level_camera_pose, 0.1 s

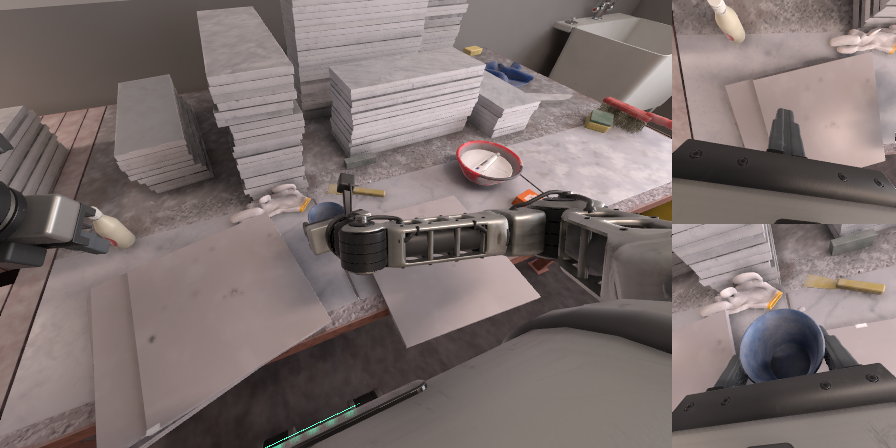R -19 422 340, -27 64 72, 94 0 35, 77. L -348 311 206, -3 94 34, 100 0 10, 0. Base. Head -21 52. Camera 1310, 0 78 62, 100 0 0
R495605335473564572594500535077 L413578302497594534600500510000 B500500500 E500500

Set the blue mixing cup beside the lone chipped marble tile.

R495613335473564572594500535075
